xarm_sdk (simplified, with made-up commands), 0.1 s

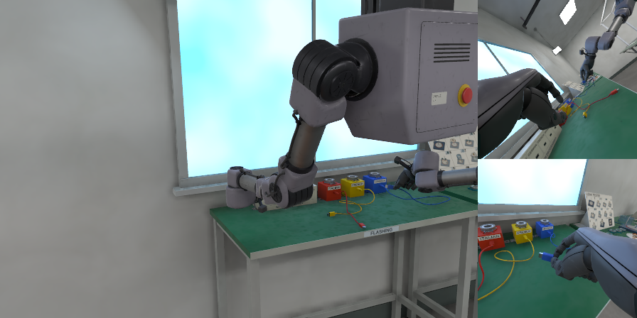R 384 -477 94, 53 9 -85, 45 -88 18, 0, tips 23 54 118, 22 68 124, 5 36 72, -11 32 67, -26 32 62. L 511 -83 115, 6 -79 -61, 11 62 -78, 9, tips 15 -29 124, 22 -63 126, 5 -43 74, -11 -40 66, -27 -38 60. Base. Camera -584 823 555, 83 -52 -21, -54 -84 -4
right.set_servo_cartesian([384.3, -477.2, 93.7, 167.8, -30.1, 33.1])
right.set_gripper_position(0)
right.move_thumb(22.9, 53.8, 117.5)
right.move_index(22.4, 68.0, 124.3)
right.move_middle(5.0, 36.1, 72.1)
right.move_ring(-10.6, 32.4, 66.9)
right.move_little(-25.8, 32.0, 61.9)
left.set_servo_cartesian([510.7, -83.3, 114.8, -128.3, 7.1, 178.5])
left.set_gripper_position(78)
left.move_thumb(14.8, -29.3, 124.0)
left.move_index(21.9, -63.2, 126.0)
left.move_middle(5.0, -43.0, 73.8)
left.move_ring(-11.3, -40.2, 66.1)
left.move_little(-27.1, -37.7, 59.6)
base.move(0.0, 0.0, 0.0)

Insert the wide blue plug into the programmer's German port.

right.set_servo_cartesian([420.3, -447.2, 117.7, 178.8, -32.0, 23.0])
right.move_thumb(22.7, 59.6, 114.6)
right.move_index(21.6, 54.8, 119.9)
right.move_middle(5.0, 36.6, 72.3)
right.move_ring(-11.0, 32.9, 66.6)
right.move_little(-25.5, 32.3, 61.4)
left.set_servo_cartesian([510.8, -82.7, 114.8, -128.3, 7.0, 178.5])
left.set_gripper_position(81)
left.move_thumb(14.1, -29.4, 124.2)
left.move_index(21.6, -63.2, 126.0)
left.move_middle(5.0, -43.4, 73.5)
left.move_ring(-11.4, -40.2, 65.9)
left.move_little(-27.3, -37.5, 59.0)
base.move(-0.1, -0.1, 0.0)
